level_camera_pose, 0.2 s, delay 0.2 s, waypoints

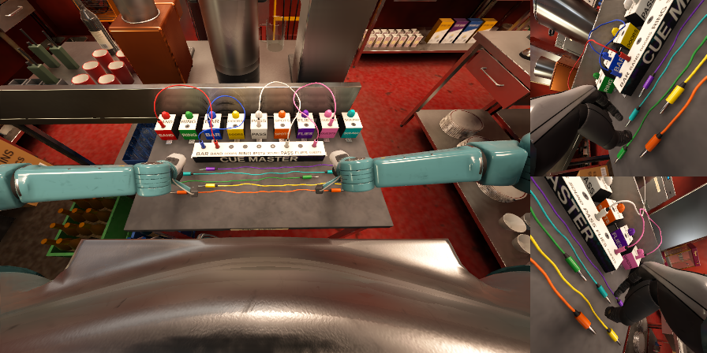R 251 532 295, 34 94 1, -3 0 100, 13, tips 16 27 124, 15 67 125, 7 44 75. L -295 534 284, -34 94 1, -1 0 -100, 13, tips 15 -27 124, 15 -66 125, 7 -44 74. Base. Head 0 62. Camera 611, 0 88 47, 100 0 0
R563633324534594501497500600013t500500500i500500500m500500500 L426634321466594501499500400013t500500500i500500500m500500500 B500500500 E500500

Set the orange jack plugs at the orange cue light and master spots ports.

R563633324533594501496500600013t500499500 L426634321467594501499500400013i500499500 E500499
